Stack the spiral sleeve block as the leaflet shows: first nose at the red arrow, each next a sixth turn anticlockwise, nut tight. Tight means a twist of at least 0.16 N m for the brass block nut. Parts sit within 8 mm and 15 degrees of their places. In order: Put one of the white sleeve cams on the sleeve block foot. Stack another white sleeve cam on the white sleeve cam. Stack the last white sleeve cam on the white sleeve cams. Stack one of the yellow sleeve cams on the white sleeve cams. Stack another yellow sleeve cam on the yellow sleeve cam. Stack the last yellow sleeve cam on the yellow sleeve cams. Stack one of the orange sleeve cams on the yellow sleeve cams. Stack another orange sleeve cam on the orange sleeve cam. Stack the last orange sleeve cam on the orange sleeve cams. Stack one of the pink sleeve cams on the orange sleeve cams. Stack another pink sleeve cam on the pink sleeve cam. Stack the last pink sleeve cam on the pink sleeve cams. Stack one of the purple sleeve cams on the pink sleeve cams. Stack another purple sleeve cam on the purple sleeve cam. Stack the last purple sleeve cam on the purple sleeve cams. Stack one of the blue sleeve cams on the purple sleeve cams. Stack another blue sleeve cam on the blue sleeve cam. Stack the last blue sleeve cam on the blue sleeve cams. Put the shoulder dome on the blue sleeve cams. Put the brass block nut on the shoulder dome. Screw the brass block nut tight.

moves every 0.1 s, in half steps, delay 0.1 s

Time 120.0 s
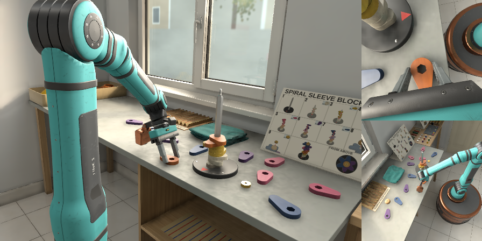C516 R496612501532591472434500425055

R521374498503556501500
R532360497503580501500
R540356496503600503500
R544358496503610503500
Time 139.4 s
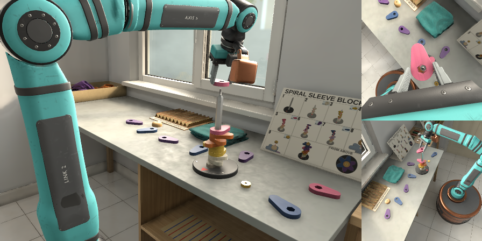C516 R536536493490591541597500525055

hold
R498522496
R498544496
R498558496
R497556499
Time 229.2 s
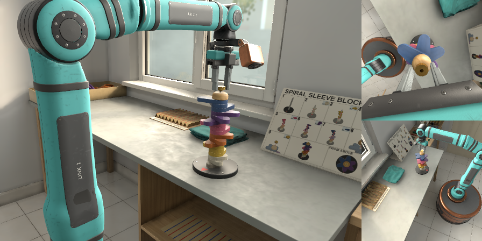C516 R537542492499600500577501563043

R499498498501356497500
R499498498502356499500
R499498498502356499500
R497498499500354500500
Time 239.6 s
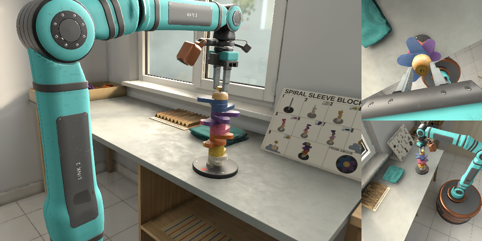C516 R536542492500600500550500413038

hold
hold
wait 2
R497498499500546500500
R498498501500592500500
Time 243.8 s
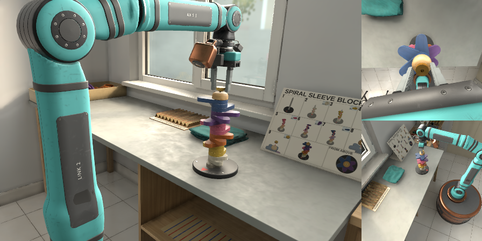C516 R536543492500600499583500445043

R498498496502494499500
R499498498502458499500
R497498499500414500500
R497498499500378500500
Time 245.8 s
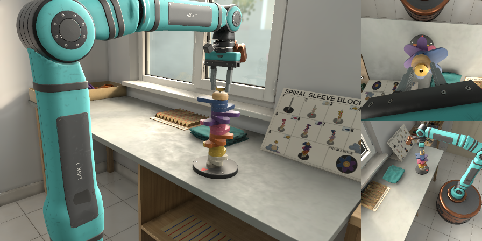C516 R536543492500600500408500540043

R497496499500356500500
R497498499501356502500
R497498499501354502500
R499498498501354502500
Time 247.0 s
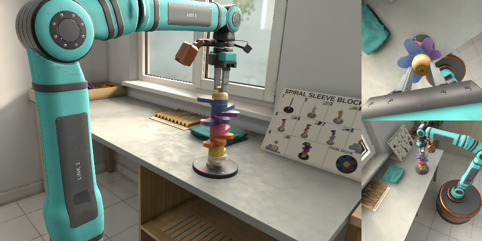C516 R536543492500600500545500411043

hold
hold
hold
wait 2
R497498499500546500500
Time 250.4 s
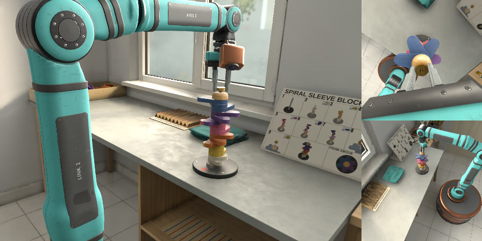C516 R537543492501600500599499488031

R496498500501582502500
hold
hold
hold
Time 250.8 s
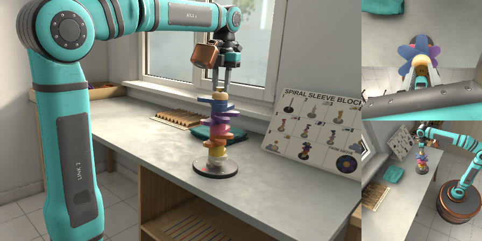C516 R537543492500600500584500445031

hold
R498498501500500500512
hold
hold
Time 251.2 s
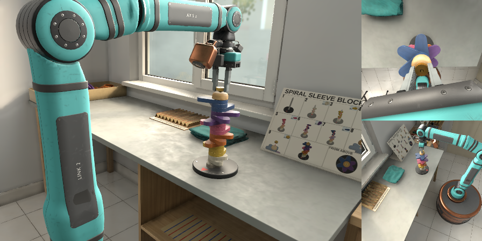C516 R536543492500600500583500445040

hold
R499498498500494500500
R497498497500460500500
R497498497500420500500
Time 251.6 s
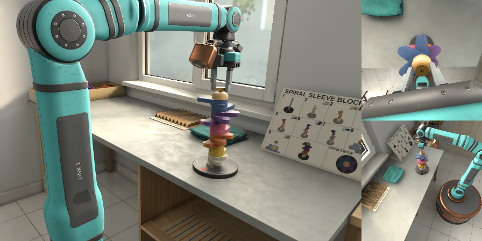C516 R536543492500600499584500446043

R499498498500386500500
R499496498500370500500
R500498500500364500500
R499498498500364500500
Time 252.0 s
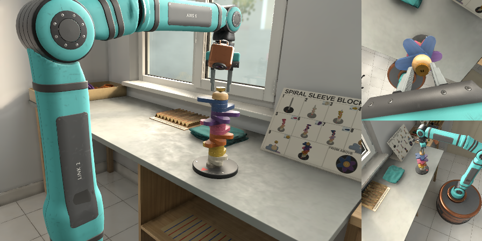C516 R536543492500600500600500494043

R499498498500364500500
R499498498500364500500
R497498499502362499500
R497498499502362499500
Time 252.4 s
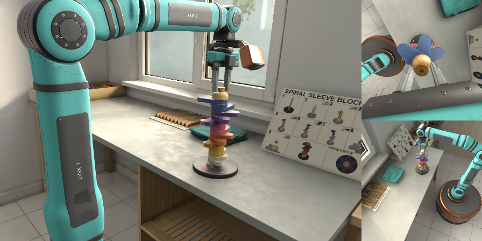C516 R537543492500600499569501572043

R497498499502362499500
R499496498500364500500
R499498498500364500500
R499498498500368500500
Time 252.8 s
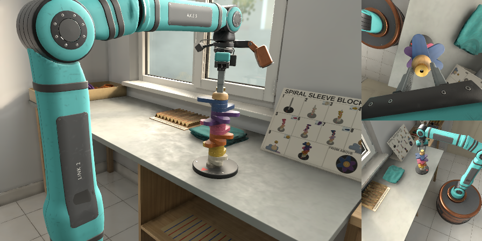C516 R537543492500600500499500600043

R497498499502402499500
R497498499502444499480
hold
hold
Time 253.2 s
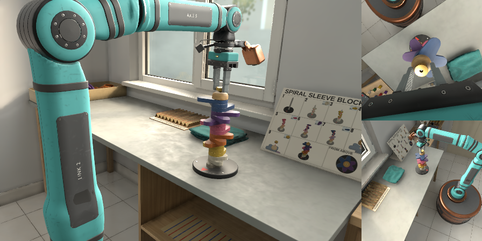C516 R536543492500600500450500586032

hold
hold
hold
R498498501500540500500
R498498501500582500500
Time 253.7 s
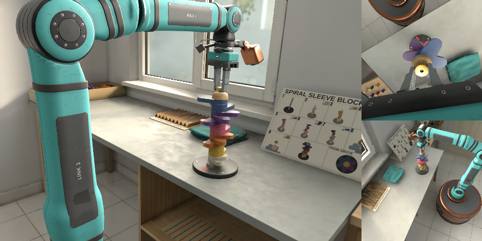C516 R537543492500600500449500586031

R497498499500616500500
R497498499500628500500
R497498499500630500500
R497498499500632500500
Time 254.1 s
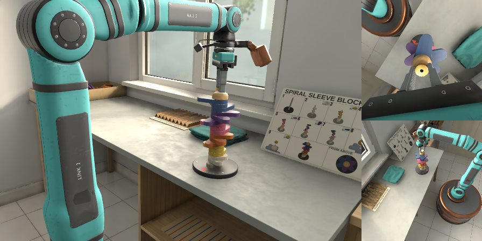C516 R537543492500600500507500600031

R497498499500632500500
R497498499500628500500
R497498499500610500500
R497498499500588500500
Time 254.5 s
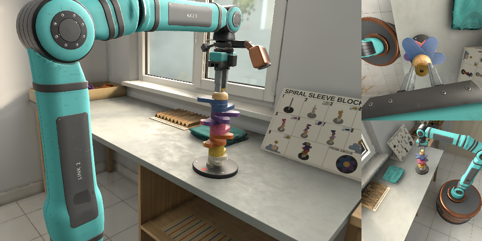C516 R537543492500600500565500576031

R497498499500572500500
R497498499500564500500
R497498499500562500500
R497498499500558500500
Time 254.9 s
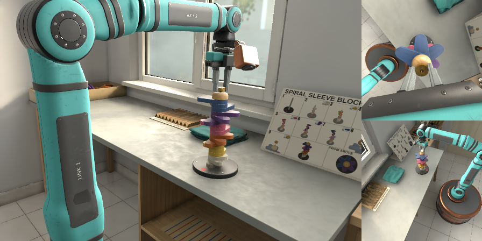C516 R537543492500600500594500534031

R497498499500542500500
R497498499500524500500
hold
hold
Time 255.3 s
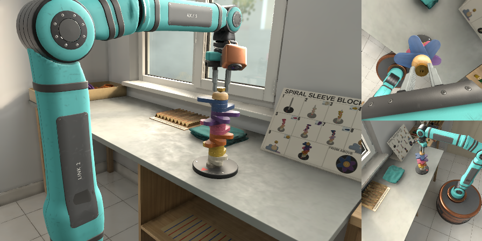C516 R537543492500600500599500513031

hold
hold
R497498499500524500500
R497498497500544500500
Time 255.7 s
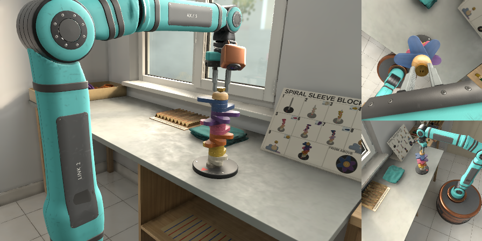C516 R537543492500600500599500512031

R497498497500542500500
R497498497500526500500
hold
hold
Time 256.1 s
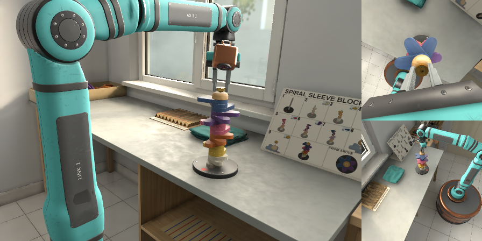C516 R537543492500600500600500492031

hold
hold
R497498499500526500500
R497498499500544500500
R497498499500544500500
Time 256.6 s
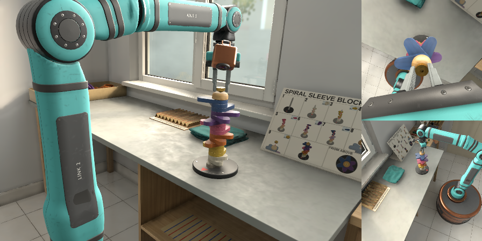C516 R537543492500600500599500486031

hold
hold
hold
hold
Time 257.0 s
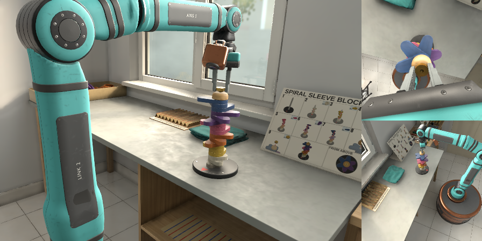C516 R537543492500600500596499471031

hold
R497498499501502502524
hold
hold
hold
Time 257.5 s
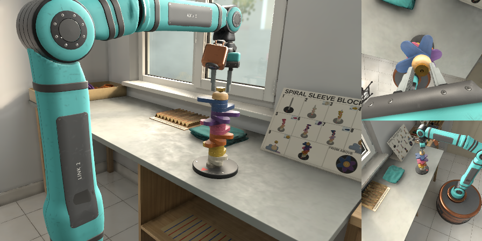C516 R536543492500600500596500470055

R497490499
R497476499
R497452499500500500540
R499426498500500500540
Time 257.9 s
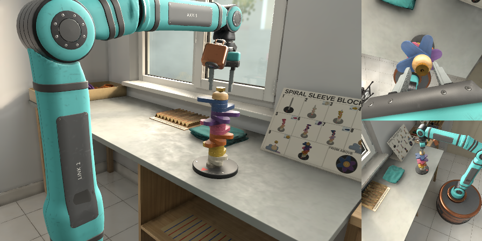C516 R536542492500600500595500470055

R499408498500500500535
R498402496
R498414496
R499434498
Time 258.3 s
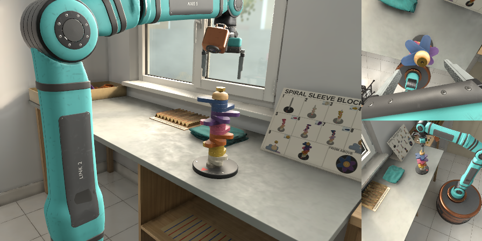C516 R536529492500600500595500470110

R497458499
R497478499
hold
hold
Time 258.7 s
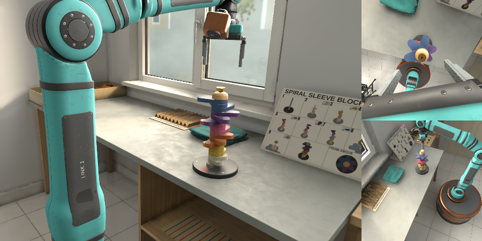C516 R536521492500600500595500470110

hold
hold
hold
hold
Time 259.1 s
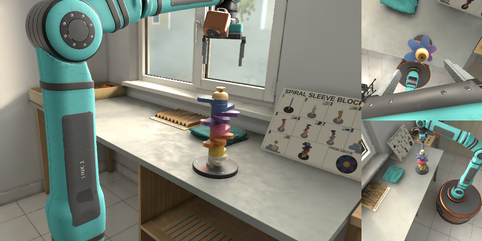C516 R536521492499600500595500470110

hold
hold
hold
hold
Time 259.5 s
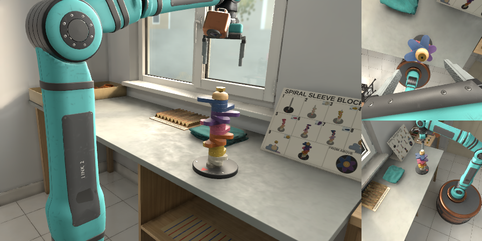C516 R536521492499600500595500470110

done
